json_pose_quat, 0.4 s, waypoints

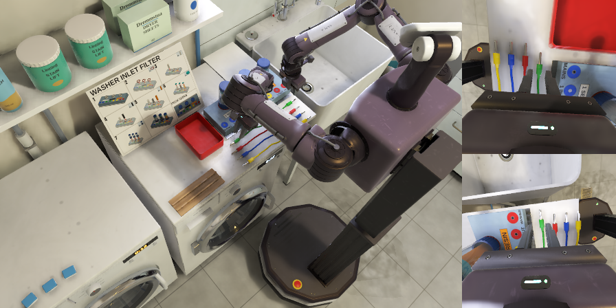R 497 -174 96, -1 -24 -97, -100 4 0, 26. L 488 137 60, 0 26 -97, 100 0 0, 26. Base. Camera -102 756 1320, 36 -36 -86, -65 -76 5
{"right": {"position": [0.497, -0.174, 0.096], "rotation": [0.088, 0.688, -0.715, 0.086], "gripper": 0.026}, "left": {"position": [0.488, 0.137, 0.060], "rotation": [0.093, -0.702, -0.701, -0.091], "gripper": 0.026}, "base": [0.000, 0.000, 0.000]}

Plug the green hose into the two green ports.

{"right": {"position": [0.492, -0.162, 0.060], "rotation": [0.093, 0.703, -0.699, 0.092]}, "left": {"position": [0.489, 0.137, 0.059], "rotation": [0.090, -0.702, -0.700, -0.090]}}
